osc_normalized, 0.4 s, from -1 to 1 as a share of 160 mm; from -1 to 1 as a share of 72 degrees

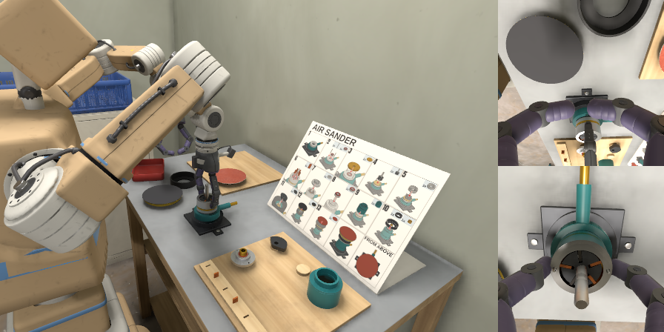R 390 -36 76, 0 0 -100, -1 -100 0, 51, tips 0 -34 146, 0 34 147. L 381 155 137, 0 -34 -94, 100 -1 0, 10, tips 0 14 130, 0 -13 130. Base. Camera 39 -721 524, 53 74 -41, 83 -56 5

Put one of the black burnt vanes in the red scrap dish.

[0.000, -0.004, 0.162, 0.000, 0.000, 0.000, 0.42, 0.000, 0.000, 0.000, 0.000, 0.000, 0.000, 0.000, 0.000, 0.000, 0.000, 0.000, 0.000, 0.84, 0.000, 0.000, 0.000, 0.000, 0.000, 0.000, 0.000, 0.000, 0.000]
